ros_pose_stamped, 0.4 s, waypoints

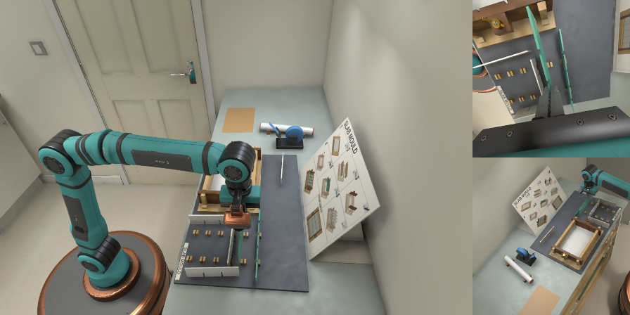R 672 -295 142, 0 0 -100, 96 -29 0, 2. Camera 593 -861 845, 10 77 -63, 98 -19 -7
pose: {position: {x: 0.6718, y: -0.2955, z: 0.1420}, orientation: {x: 0.803, y: 0.596, z: 0.000, w: 0.001}}
gripper: {position: 0.0019}

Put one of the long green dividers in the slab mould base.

pose: {position: {x: 0.6958, y: -0.1281, z: 0.1593}, orientation: {x: 0.803, y: 0.596, z: 0.000, w: 0.000}}
gripper: {position: 0.0000}
